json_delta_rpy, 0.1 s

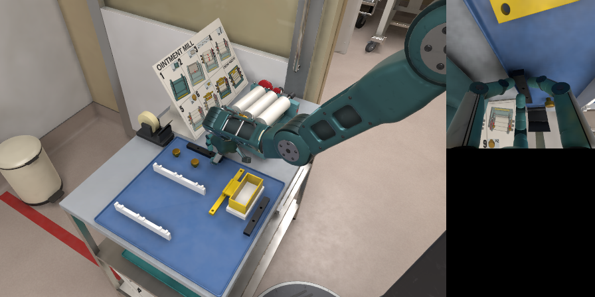R 550 143 31, 40 17 -90, 7 97 22, 28, tips 0 -21 152, 20 12 153, -20 11 153. Base. Camera -151 412 825, 64 -27 -72, -39 -92 0

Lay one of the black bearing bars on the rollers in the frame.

{"arm": {"grip": 0.14, "index": {"index_x": -2.5, "index_y": -0.9, "index_z": 0.1}, "middle": {"middle_x": 1.5, "middle_y": -0.9, "middle_z": 0.1}}}
